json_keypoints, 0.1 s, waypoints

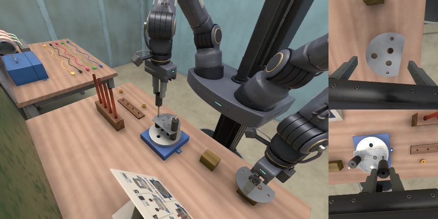R 446 -19 231, -1 0 -100, 21 -98 0, 26. L 303 364 87, 0 0 -100, -100 -2 0, 110. Base. Camera 694 397 552, -43 -64 -64, -86 52 5
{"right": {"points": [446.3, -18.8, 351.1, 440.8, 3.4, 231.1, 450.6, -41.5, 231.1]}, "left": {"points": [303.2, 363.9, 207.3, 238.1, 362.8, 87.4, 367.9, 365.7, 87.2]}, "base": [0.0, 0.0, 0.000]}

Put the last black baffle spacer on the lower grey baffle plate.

{"right": {"points": [445.9, -18.8, 337.7, 443.7, -9.1, 217.7, 448.2, -29.6, 217.7]}, "left": {"points": [303.1, 363.4, 192.1, 238.1, 361.6, 72.2, 368.0, 365.2, 72.1]}, "base": [-0.2, 0.1, 0.000]}
